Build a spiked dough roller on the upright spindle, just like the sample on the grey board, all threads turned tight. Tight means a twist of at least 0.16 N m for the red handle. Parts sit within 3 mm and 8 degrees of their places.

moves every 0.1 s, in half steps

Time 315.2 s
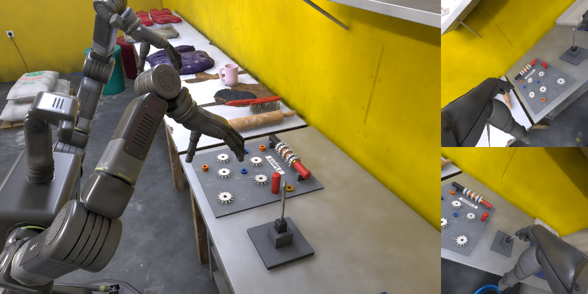C534 R491608404500600500599500517096t515488623i521606624m504606625r487607622l472604602e439599337 L450584485500600500401500483096t515512623i521394624m504394625r487393622l472396602e389592521

R499498499 L499498499
R496492499 L496492499e508500500
R493476498e503492503 L492478497501500499500e520496500
R490458498500500497500e503480506 L489460497500500497500e518480499
R490444498e498466507 L489446497e509464494
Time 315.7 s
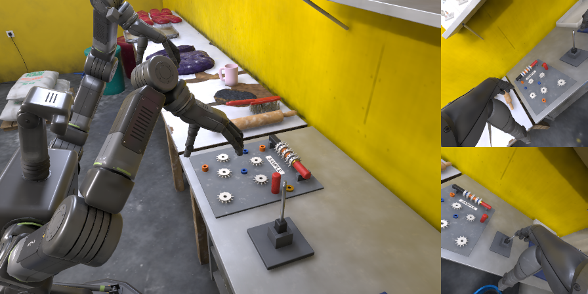C534 R491602404501600500599499517096t515488623i521606624m504606625r487607622l472604602e439596338 L449579485501600500401501483096t515512623i521394624m504394625r487393622l472396602e391590521

R492438497e493456510 L490438498e503452489
R496438499e493454513 L496438499e503450486
R500448500e493456510 L501448499e500452492
R503454500e490456507 L501454499e497454494
R501456499e490458504 L500456500e499458496
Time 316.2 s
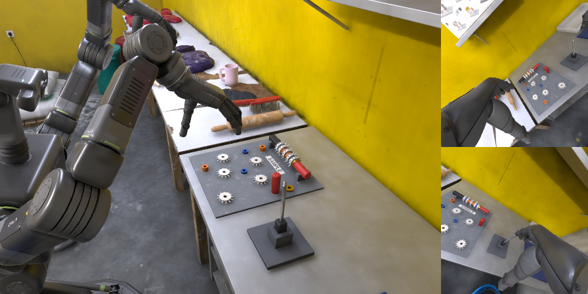C534 R490589404501600500599499517096t515488623i521606624m504606625r487607622l472604602e437585340 L448565485501600500401501483096t515512623i521394624m504394625r487393622l472396602e391578519

R500456497e491458506 L500454500e500458494
R500454500e493458507 L501452499e500456492
R500456500e491458508 L501454499e499458493
R503460500e493462507 L503460500e500462494
R503466500e496466504 L503466500e500466497
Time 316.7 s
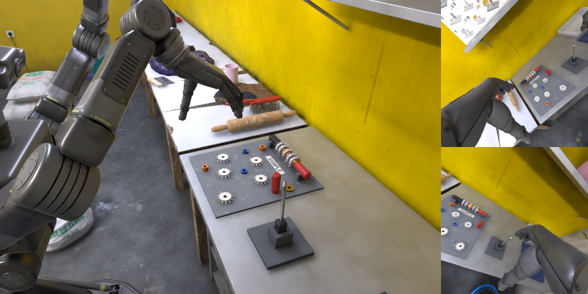C534 R491579404501600500599499517096t515488623i521606624m504606625r487607622l472604602e435574342 L449555485501600500402501483096t515512623i521394624m504394625r487393622l472396602e390567517

R503476500501500501500e499472501 L504476499501500501500e500470503
R501490499 L504490499
R501498499
hold
R499496499
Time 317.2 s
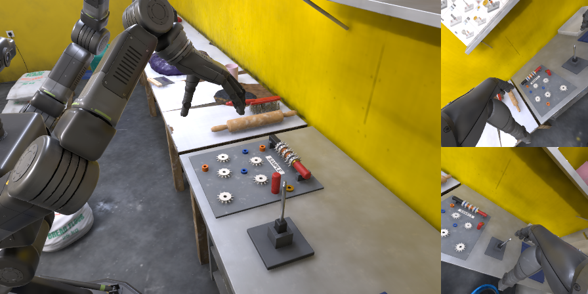C534 R492577404500600500599500517096t515488623i521606624m504606625r487607622l472604602e435571342 L450553485500600500402500483096t515512623i521394624m504394625r487393622l472396602e391564517

hold
hold
B500500496
B501500486
B502500471
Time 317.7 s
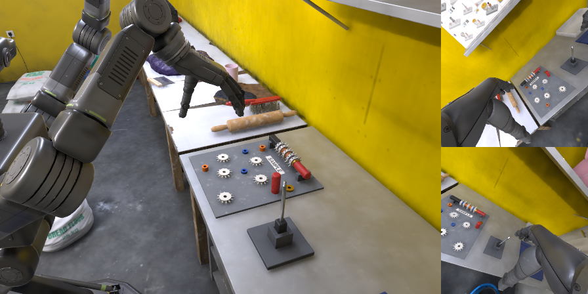C534 R491577402500600500599500516096t515488623i521606624m504606625r487607622l472604602e434571340 L451553484500600500401500484096t515512623i521394624m504394625r487393622l472396602e392564517

B502501457
B503501444
R497496497500500500500 B503501436
R496496499 B504501430
B504501430
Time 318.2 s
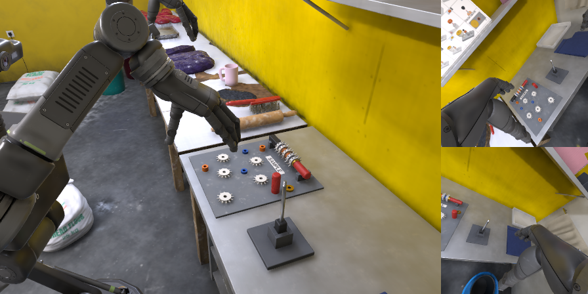C534 R487577369500600500600500491096t515488623i521606624m504606625r487607622l472604602e418571325 L467553458500600500400500508096t515512623i521394624m504394625r487393622l472396602e415564506

B504500431
B503500436
B503501443
B503501455
B502500468
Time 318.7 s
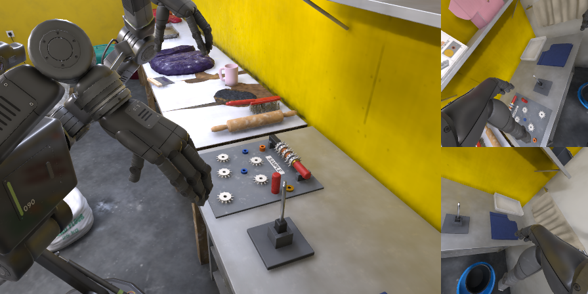C534 R476577342500600500596500471096t515488623i521606624m504606625r487607622l472604602e398571313 L475553433500600500404500529096t515512623i521394624m504394625r487393622l472396602e436564490

B501500484
hold
hold
hold
hold
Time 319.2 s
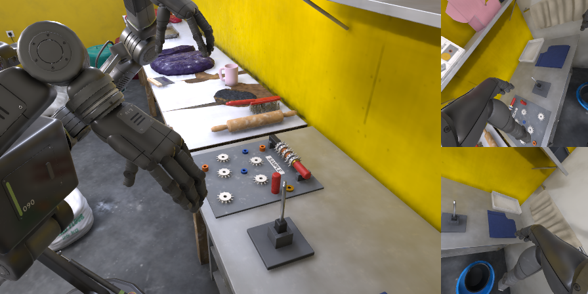C534 R475577340500600500595500469096t515488623i521606624m504606625r487607622l472604602e396571311 L476553431500600500405500531096t515512623i521394624m504394625r487393622l472396602e438564487

hold
hold
Li499500500m500508500r500503501
Li497500500m500530494r500525500l501510505
Li495500500m501552474r501555484l504540505
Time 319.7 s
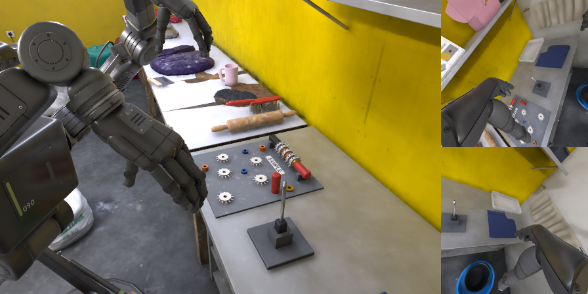C534 R475577340500600500595500469096t515488623i521606624m504606625r487607622l472604602e396571311 L476553431500600500405500531091t515512623i519394624m504417622r487412622l473403606e438564487

Lm502549454r502557458l507561483
Li497500500m502527459r502535448l506549456
Lm501508477r501510464l503521457
Lr501501485
Ll500499492
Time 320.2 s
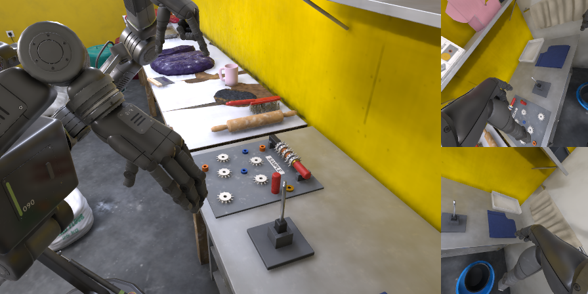C534 R475577340500600500595500469096t515488623i521606624m504606625r487607622l472604602e396571311 L476553431500600500405500531072t515512623i515395624m506456575r490460567l479461563e438564487

L500506503497500500500t500497501i500507502
L511540511490496501500t500492501i500513501l500500498e501524547
L524578524483494503500t500489501i500515501e497544583
L531602534479492504500t500488500i500511499e500566595
L532606536477492505500t500488500i500511500e503580586
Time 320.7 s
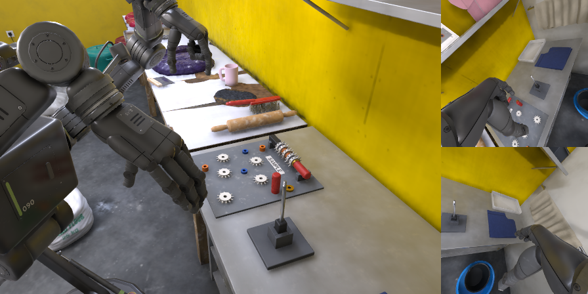C534 R475577340500600500595500469096t515488623i521606624m504606625r487607622l472604602e396571311 L481568435499599489404502527049t515498624i515413625m506456575r490460566l478461560e438571500

L533608532477492505500t500488500i500512500e503586578
L532604527477492505500t500487500i500506500e496582571
L531606529476492504500t500490500i500504500e490586568
L531606529476492504500t500492499i501510499m500500499r500500499l501500499e483586563
L526606527479492504500t500501500i500502500r499500500
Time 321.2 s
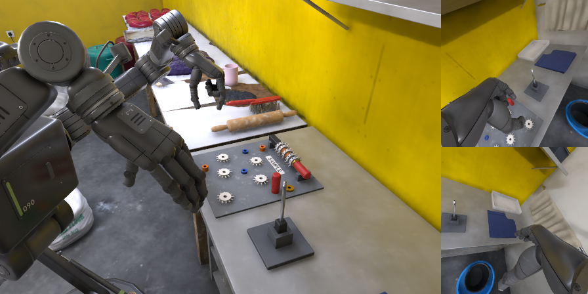C534 R475577340500600500595500469096t515488623i521606624m504606625r487607622l472604602e396571311 L488593441496596471402502520028t515483624i515425625m506456574r490460566l479461560e437593518

L524606524482492504500t500498500i500503500
L517608517487496501500t500500501i500496500m500500501
L513610510t500499500i500497500
L506612503r501500500
L500614500
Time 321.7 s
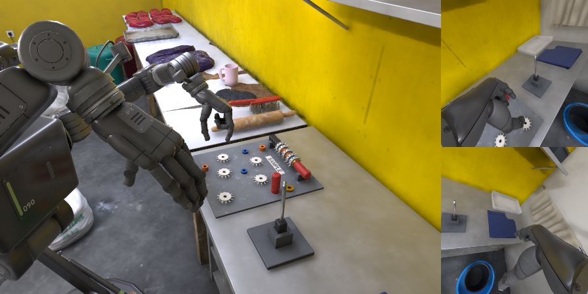C534 R475577340500600500595500469096t515488623i521606624m504606625r487607622l472604602e396571311 L493623445496592462401502517028t515483624i516423625m506456575r490460566l479461559e430607528

L497612500
L499612501e480524517
L504612504l500500501e483518514
L510610507
L514604512
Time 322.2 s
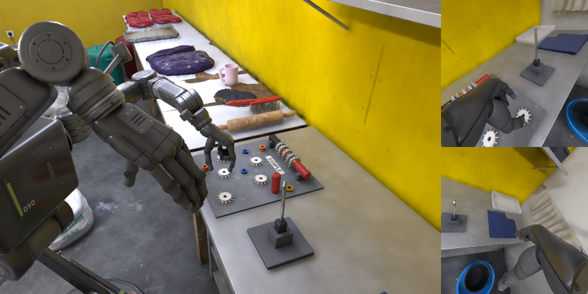C534 R475577340500600500595500469096t515488623i521606624m504606625r487607622l472604602e396571312 L494649446496593462401502517028t515483624i516423625m506456575r491460566l479461560e426614532

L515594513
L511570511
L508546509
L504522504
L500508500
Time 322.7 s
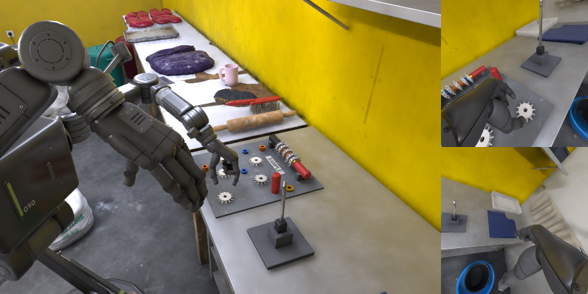C534 R475577340500600500595500469096t515488623i521606624m504606625r487607622l472604602e396571312 L497666449495592462401502517028t515483624i516423625m506456575r491460566l479461560e425617532

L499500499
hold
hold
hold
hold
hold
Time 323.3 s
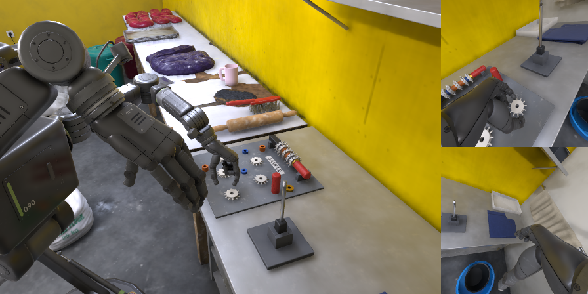C534 R475577340500600500595500469096t515488623i521606624m504606625r487607622l472604602e396571312 L498666449496592462401502517028t515483624i516423625m506456575r491460566l479461560e425617532

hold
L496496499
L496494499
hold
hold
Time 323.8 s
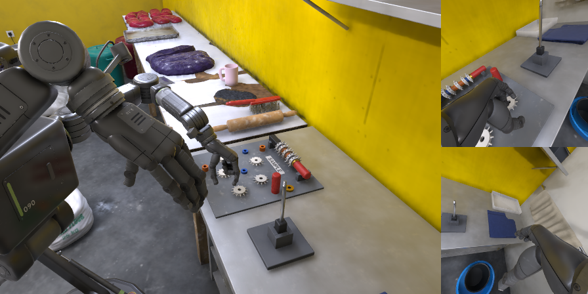C534 R475577340500600500595500469096t515488623i521606624m504606625r487607622l472604602e396571312 L497666448496592462401502517028t515483624i516423625m506456575r491460566l479461560e425617532

hold
L514504503
L532510508501502499500
L547516511
L548516512500502500500
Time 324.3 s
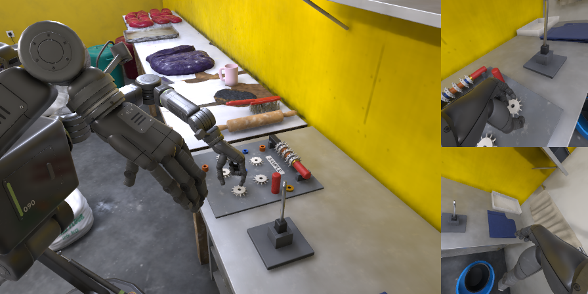C534 R475577340500600500595500469096t515488623i521606624m504606625r487607622l472604602e396571312 L504668450495593463402502518028t515483624i516423625m506456575r491460566l479461560e428618531

L537520509500502500500
L521524507
L507526502
L500524500
L499516499
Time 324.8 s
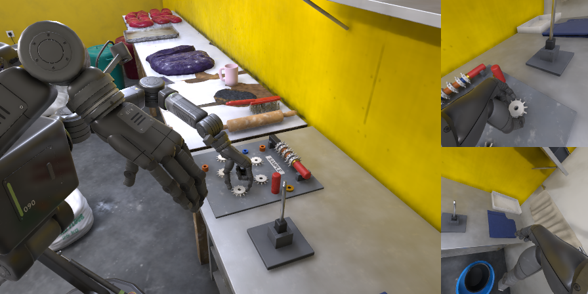C534 R475577340500600500595500469096t515488623i521606624m504606625r487607622l472604602e396571312 L509675451495593463402502519028t515483624i516423625m506456575r491460566l479461560e430620529

hold
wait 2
Lt500495500i500504500
hold
Li500504500
Lt500496500i500504500
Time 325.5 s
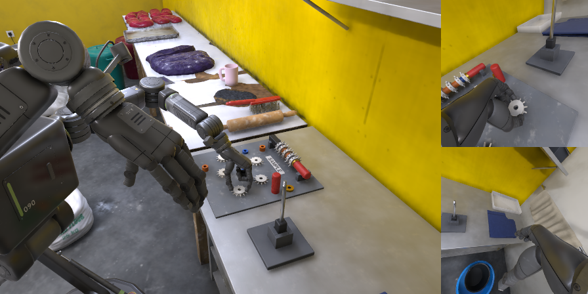C534 R475577340500600500595500469096t515488623i521606624m504606625r487607622l472604602e396571312 L509675451495593463402502519022t515478624i516427625m506456575r491460566l479461560e431620528

Li499504500
Lt499496500i499504500
Lt500497499i500503499m500500499l500500499
Lt501488497i502511497m500500497r499499498l500500498
Lt501485496i502514496r500500497l501500497
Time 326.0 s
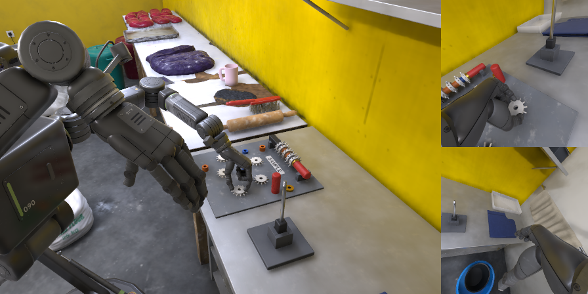C534 R475577340500600500595500469096t515488623i521606624m504606625r487607622l472604602e396571312 L509675451495593463402502519017t515476624i516431624m506456573r490460565l479461559e431620528

Lt501485496i501513497m500500497r500500497
L499490499t501484496i501514497m500500497r500500497l501500497
L499478499t501486496i501512497m500500497r500500497
L502456493t501488497i501510497m500500497r500500497l500500498
L504432485t502492498i501507498m500500497r500500497l500500498
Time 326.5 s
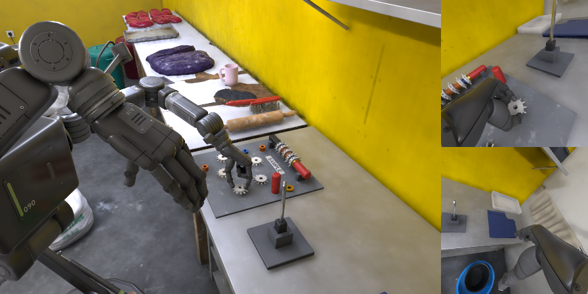C534 R475577340500600500595500469096t515488623i521606624m504606625r487607622l472604602e396571312 L509673451495593463402502519016t514475624i515431625m506456569r490460561l479461555e431619528

L515418469500498500500m500500497l500499498
L526414452500494500500m500500497r500499497l500499498e540474464
L535414438500490500500m500500497e552470450
L538414436501488499500e553470446
L538416436500488500500m500499498r499499499l500499499e555468439
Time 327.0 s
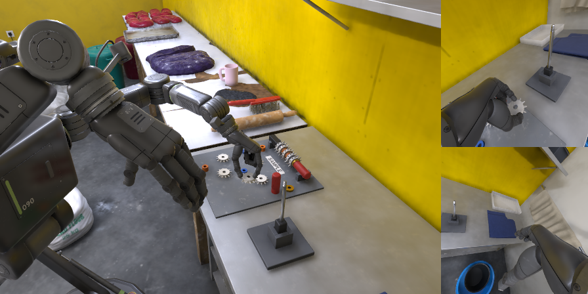C534 R475576340500600500595500469096t515488623i521606624m504606625r487607622l472604602e395570311 L516651440497593462401502513017t515475624i515431625m506456564r491459557l479460552e440613520

L538416436500490500500
L538412436500490500500
L535416435501488499500r500498499l500499499
L535416435501488499500
L536416437501488499500
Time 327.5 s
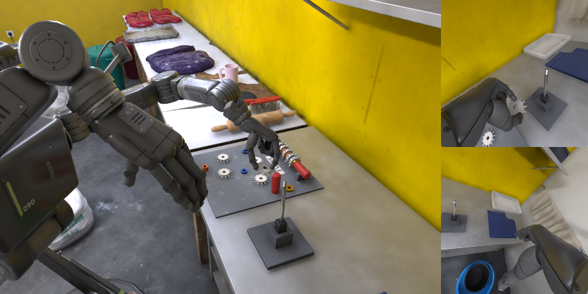C534 R475577340500600500595500469096t515488623i521606624m504606625r487607622l472604602e396571311 L526631424500593463400502504017t515475624i515431625m506455562r490457556l478458551e451604503

L535418438500490500500
Re501500501 L532424444499490499500e522456420
L525438454
L516454468500496497500
L510472482
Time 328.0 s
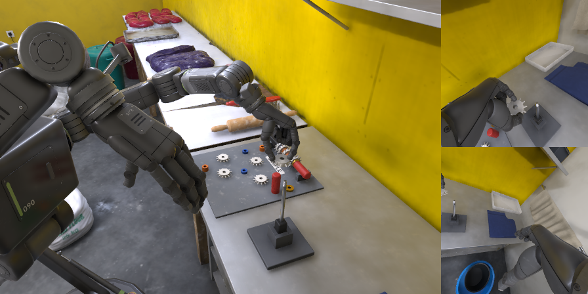C534 R475577340500600500595500469096t515488623i521606624m504606625r487607622l472604602e395571311 L534615412503593463400502497017t515475624i515431625m506455562r490457556l478458551e456595485

L506486492
L500492497500500500500
hold
L497496500
hold
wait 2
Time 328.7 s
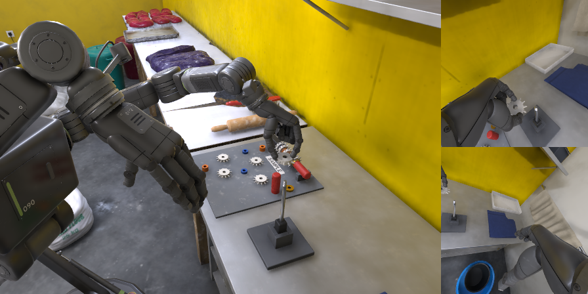C534 R475577340500600500595500469096t515488623i521606624m504606625r487607622l472604602e395571311 L535613410503593463400502497017t515475624i515431625m506455562r490457556l478458551e457594483

hold
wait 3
L496498484489500500500
L493500467479500501500
L491502456470500501500
L491504453470500501500
